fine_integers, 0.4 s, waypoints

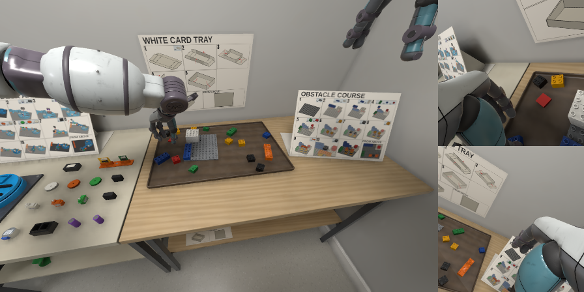R 600 -296 468, 0 0 -100, 100 0 0, 119, tips 21 -14 152, 30 130 154, 6 130 155. L 745 246 107, 0 0 -100, -48 -88 0, 43, tips 21 -25 153, 30 -89 154, 6 -89 155. Base. Head 2 41. Camera 245 3 504, 75 2 -66, 3 -100 0
60041,-29582,46751,-22196,-22215,-18,11900,2128,-1358,15191,2995,12958,15361,573,13026,15451,74513,24562,10678,-30443,7716,-24,4338,2147,-2522,15317,2980,-8876,15448,582,-8924,15460,0,0,0,315,7202

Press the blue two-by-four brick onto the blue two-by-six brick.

60059,-29634,46750,-22209,-22218,3,11900,2124,-1353,15192,2996,12954,15362,572,13022,15453,70964,27406,6757,-29543,10647,66,4306,2147,-2617,15311,2980,-8995,15449,582,-9016,15457,-4,14,-2,308,7201
